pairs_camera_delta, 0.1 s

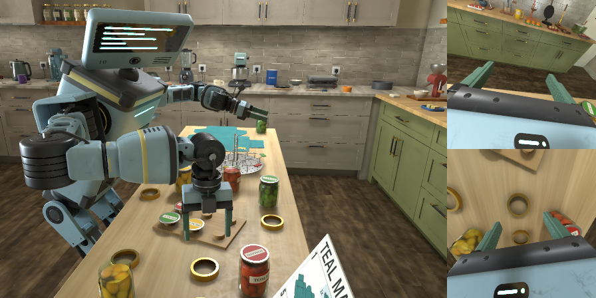R -38 201 761, 0 95 32, 99 -5 15, 87. L 179 -143 1366, 95 31 -5, -15 32 -94, 110. Base. Camera 553, 1 -95 -32

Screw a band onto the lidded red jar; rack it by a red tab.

R: position x=-6 y=+36 z=+16 rotation rx=+0.2 ry=-5.9 rz=-1.6 | L: position x=+0 y=+1 z=+0 | base forward=+0 left=+0 turn_left=+0.0
